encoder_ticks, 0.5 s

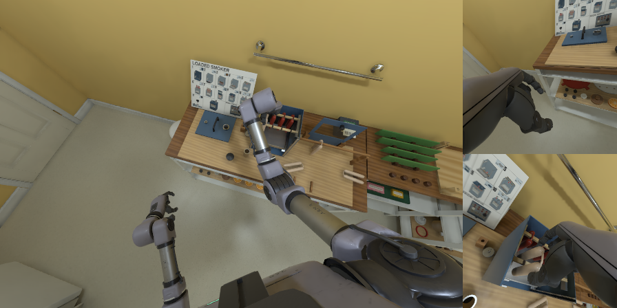R joints 30 -3 81 -32 -93 39, 573 -331 291, -17 -4 -98, 67 -74 -8, 34, tips 14 12 124, 23 77 126, 5 45 65, -12 42 58, -28 39 52. L joints -22 1 114 11 -54 10, 362 237 126, 2 -27 -96, -99 -13 1, 36, tips 15 -11 124, 24 -81 126, 5 -43 74, -11 -40 66, -27 -38 59. Torso joints 708. Base. Camera 213 -19 935, 34 -12 -93, -33 -94 0
2384,2014,2969,1689,993,2491,34,14,12,124,23,77,126,5,45,65,-12,42,58,-28,39,52,1803,2064,3344,2170,1430,2166,36,15,-11,124,24,-81,126,5,-43,74,-11,-40,66,-27,-38,59,708,0,0,2048

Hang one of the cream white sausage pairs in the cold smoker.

2350,2017,2893,1690,1090,2547,19,16,19,124,22,69,125,5,45,65,-12,42,58,-27,40,53,1803,2064,3343,2170,1430,2166,36,15,-10,124,23,-81,126,5,-43,74,-11,-40,65,-27,-38,59,708,0,0,2048
